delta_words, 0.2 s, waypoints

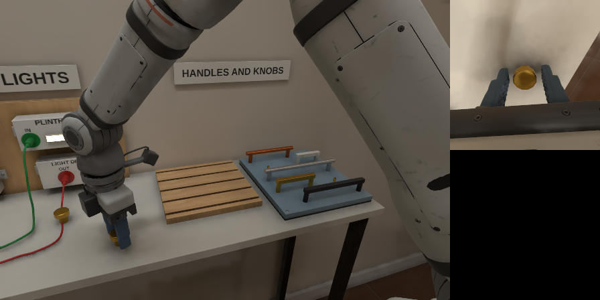R -198 389 416, 3 100 3, 69 0 -72, 42. Camera 412, 1 43 90, 100 -3 0

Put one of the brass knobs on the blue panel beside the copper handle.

R right 0 tipnear 2 tipleft 2
